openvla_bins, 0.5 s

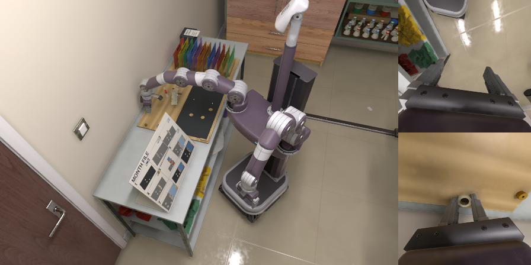R -338 -158 1932, -6 58 81, 2 81 -58, 31. L 235 328 1432, 7 58 81, 65 59 -48, 94. Base. Camera 1482, -6 -58 -81

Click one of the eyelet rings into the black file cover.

139 118 109 127 122 118 0 128 128 128 128 128 128 255 128 128 128
